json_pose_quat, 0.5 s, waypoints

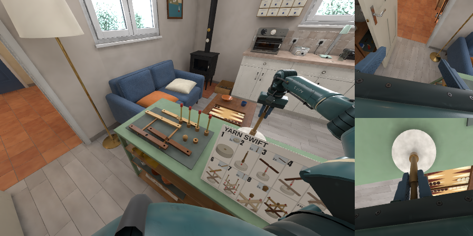R 470 -606 220, -1 0 -100, 75 66 -1, 17. L 280 443 555, 64 59 -50, 68 -73 0, 110. Base. Head -16 40. Camera 111 -23 623, 74 -21 -64, -27 -96 0
{"right": {"position": [0.470, -0.606, 0.220], "rotation": [0.005, -0.413, -0.911, 0.005], "gripper": 0.017}, "left": {"position": [0.280, 0.443, 0.555], "rotation": [0.184, -0.805, -0.316, -0.466], "gripper": 0.110}, "base": [0.000, 0.000, 0.000], "head": [-0.272, 0.699]}

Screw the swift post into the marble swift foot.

{"right": {"position": [0.469, -0.606, 0.208], "gripper": 0.000}, "head": [-0.270, 0.697]}
